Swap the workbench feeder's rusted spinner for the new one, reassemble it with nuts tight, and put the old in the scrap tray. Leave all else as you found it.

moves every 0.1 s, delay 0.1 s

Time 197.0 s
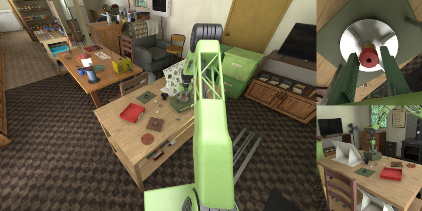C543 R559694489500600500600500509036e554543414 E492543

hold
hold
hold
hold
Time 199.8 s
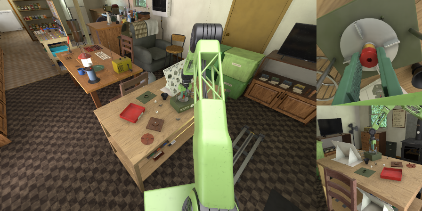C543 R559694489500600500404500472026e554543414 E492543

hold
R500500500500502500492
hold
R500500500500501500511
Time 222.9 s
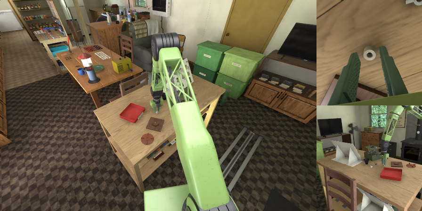C543 R496721465500600500588500547033e508555416 E492543

R500503500
hold
R500499500500500500480
hold
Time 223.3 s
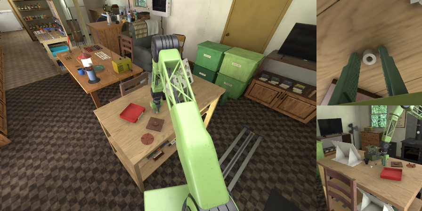C543 R496723465500600500588500547033e508555417 E492543

hold
hold
hold
hold
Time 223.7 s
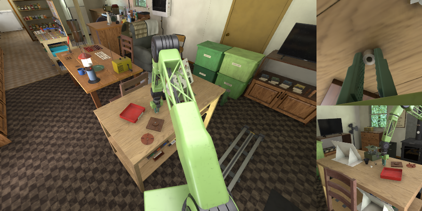C543 R496723465500600500588500547018e508555417 E492543

R500499500500500500493
R500493500500500500504
R500486500
R500483500
R500485500
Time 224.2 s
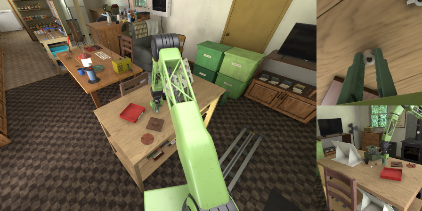C543 R496718466500600500588500547018e508551415 E492543

R500491500
hold
R500500500
hold
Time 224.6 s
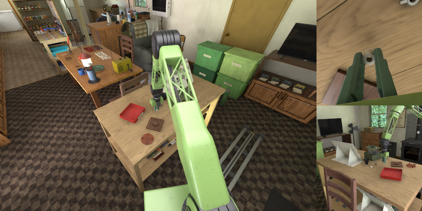C543 R496715465500600500588500547018e509549414 E492543

R501499500
R505495501500501500500
R510487503
R518477506500502500500
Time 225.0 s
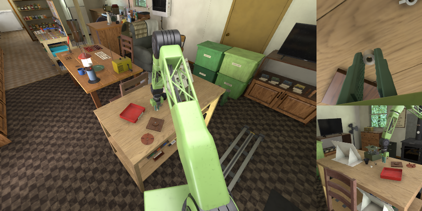C543 R498713466500600500589500546018e511547413 E492543

R525470508500504500500
R529465509500505500500
R530463509500505500500
R530463509500505500500
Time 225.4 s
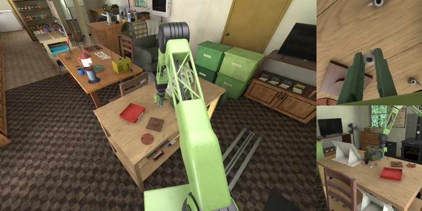C543 R509700469500600500591500541018e521537408 E492543

R531463509500506500500
R532463510500506500500
R532463511500506500500
R535467511500506500500
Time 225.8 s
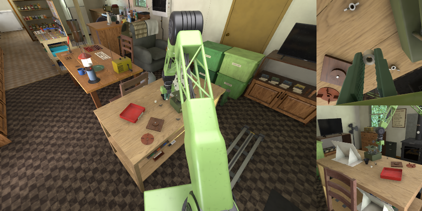C543 R523683474500600500594500533018e531527403 E492543

R537473512500506500500
R537485512499506500500
R532495510500505499500
R519506506500503499500
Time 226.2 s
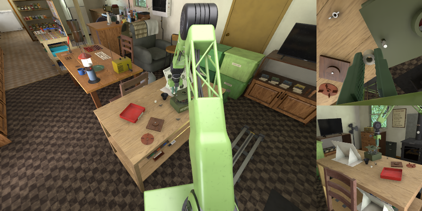C543 R538674479499600500597501524018e541525401 E492543

R506511502
R500510501
hold
hold
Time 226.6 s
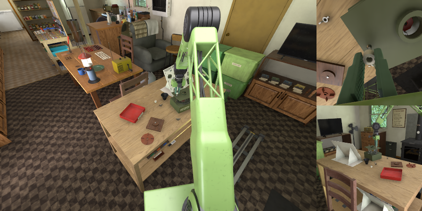C543 R542677480500600500597500522018e543527403 E492543

hold
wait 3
R500501500
hold
hold
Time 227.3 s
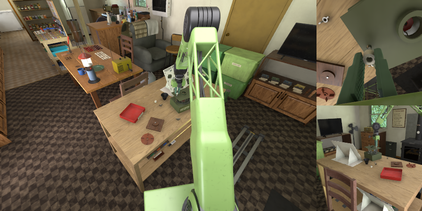C543 R542677480500600500597500523018e542527403 E492543

hold
R500503500
R500506500
R500508500
R500508500
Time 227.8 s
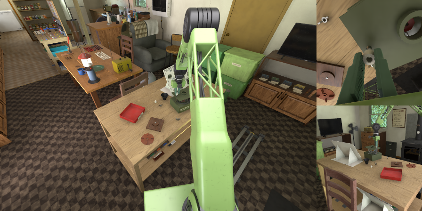C543 R542679480500600500597500523018e543529404 E492543

R500510500
R500512500
R500510500
R500507500
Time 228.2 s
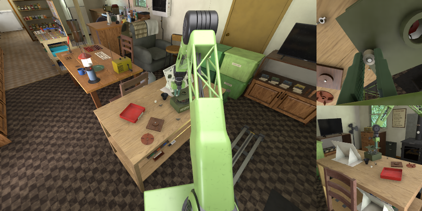C543 R542683480500600500597500523018e542531406 E492543

R500504500
hold
hold
hold
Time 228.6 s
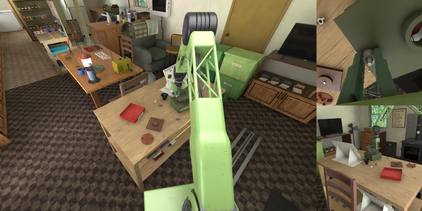C543 R542684480500600500597500523018e543532407 E492543

R500502500500500500514
hold
hold
hold
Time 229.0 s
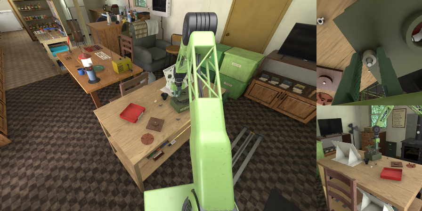C543 R542685480500600500597500523032e543532407 E492543

hold
hold
R500496500
R500488500
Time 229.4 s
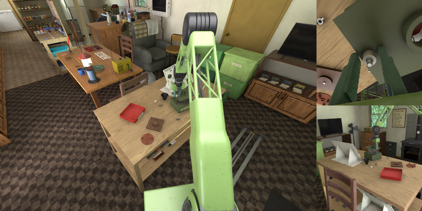C543 R542684480500600500597500523032e543532406 E492543

R494481502500499500500
R485476507500498500500
R473481513500497500500
R463492518500495500500
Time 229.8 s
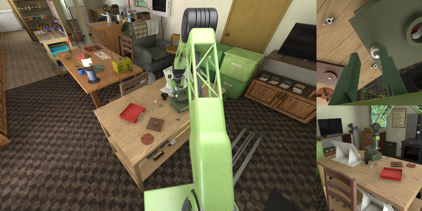C543 R535675483500600500597500525032e538528404 E492543

R458505521500493500500
R458514521500493500500
R461521518500493500500
R465529517501494500500
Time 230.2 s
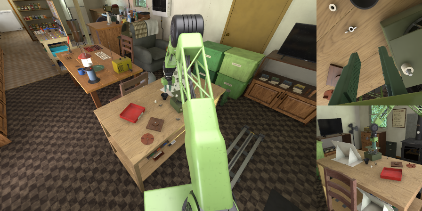C543 R517680491500600500594500535032e527537409 E492543

R469536515501495500500
R471537514500495501500
R471537515500495501500
R471538514501495500500
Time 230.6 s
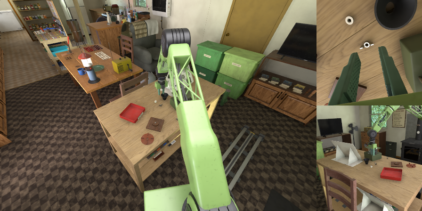C543 R503696498500600499590500543032e518552417 E492543

R473538512501496500500
R477536511500497500500
R484531508
R491523504
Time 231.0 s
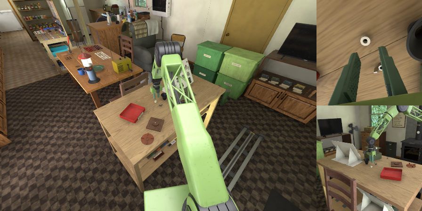C543 R493712502500600499588500547032e511567423 E492543

R497513502
hold
R500501500
hold
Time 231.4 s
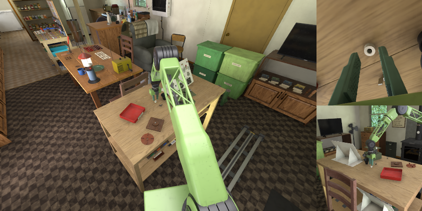C543 R493715503500600500588500547032e510570424 E492543

hold
R501508500
R501515499
R500518500
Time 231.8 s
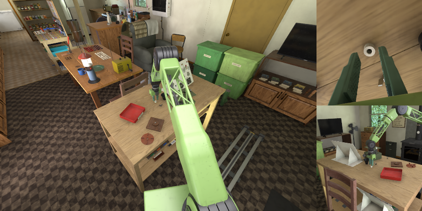C543 R493719503500600500588500547032e510572425 E492543

R500515500
R500509500
hold
hold
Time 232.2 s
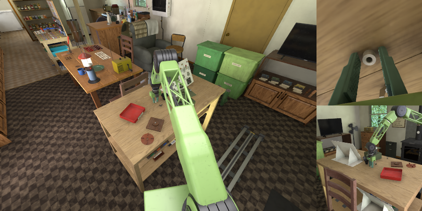C543 R493723503500600500588500547032e510575426 E492543

R500500499500500500481
hold
hold
hold
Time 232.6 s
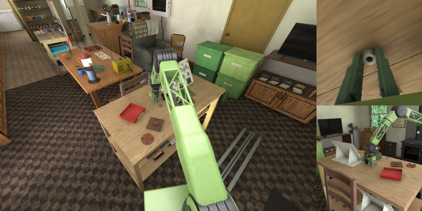C543 R493723503500600500588500547019e510575426 E492543

hold
hold
R500498500500500500492
R500492500
R500486500
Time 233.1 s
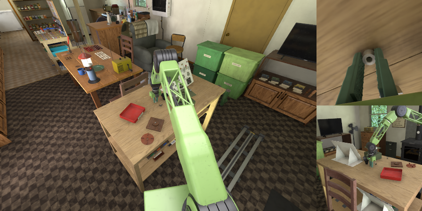C543 R493722503500600500588500547019e510574425 E492543

R500483500
R500485500
R500491500
hold
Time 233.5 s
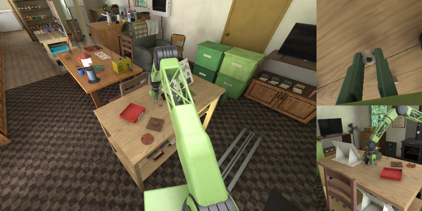C543 R493716503500600500588500547019e510570424 E492543

R500500501
hold
hold
hold
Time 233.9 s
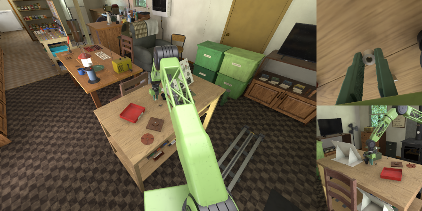C543 R493715503500600500588500547019e510570424 E492543

R504493499
R510485499
R518474499
R524468498
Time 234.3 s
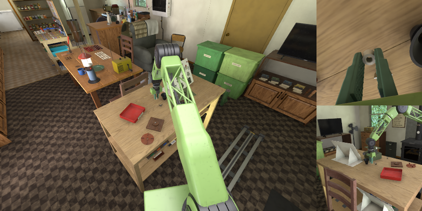C543 R497709503500600500588500547019e513564422 E492543

R529464498
R533463498
R535464498
R536464498
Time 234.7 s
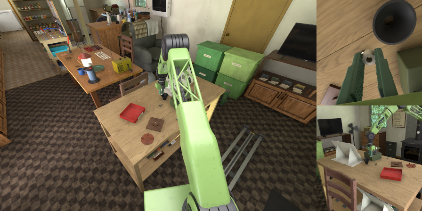C543 R511693502500600500588500547019e523551417 E492543

R537466498
R538468498
R541473497
R545480497
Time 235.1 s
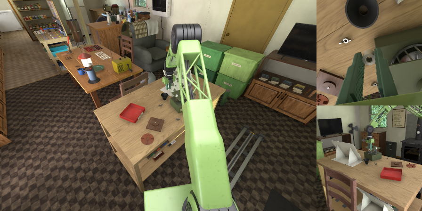C543 R528679501500600500588500547019e535541413 E492543

R548486498
R549490497
R550493497
R550493497
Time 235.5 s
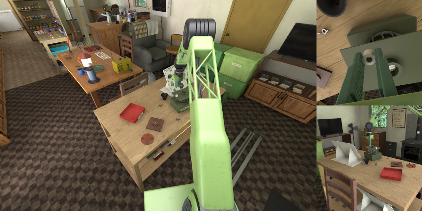C543 R550674500500600500588500547019e548537410 E492543

R550493497
R549494497
R544500498
R537507498
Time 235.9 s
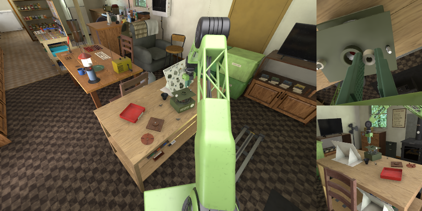C543 R571672498500600500588500547019e561537409 E492543

R522513499
R508514500
R500509500
R499503500
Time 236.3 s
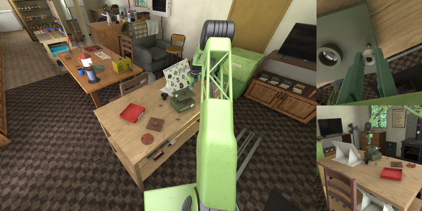C543 R577677498500600500588500547019e565540410 E492543

hold
hold
R500504500
R500506500
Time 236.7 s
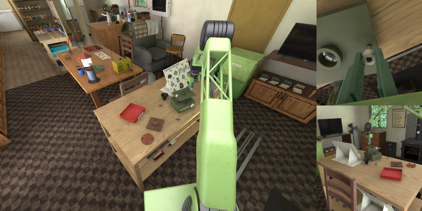C543 R577677498500600500588500547019e565540411 E492543

R500508501
R500508500
R500510500
R500512500
